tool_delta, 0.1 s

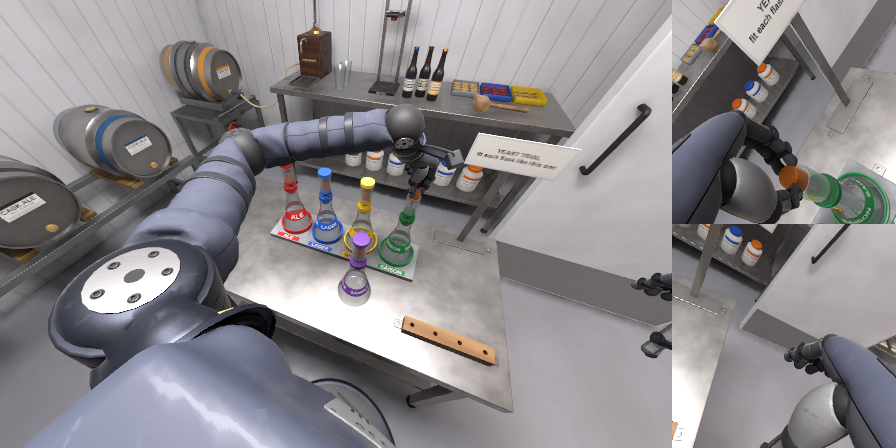R 468 340 120, 0 100 0, 63 0 78, 96, tips 15 -12 123, 21 106 124, 4 106 125, -13 107 122, -28 104 102. L 209 379 451, 0 100 0, -76 0 -65, 17, tips 15 -30 124, 24 -62 125, 6 -61 125, -10 -42 56, -22 -42 51. Head 39 48. Camera 682, 0 75 66, 100 0 0

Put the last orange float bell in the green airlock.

R500500500 L500500501500500500501t500501500i500499500m500499500r500501500l500500500 E501500
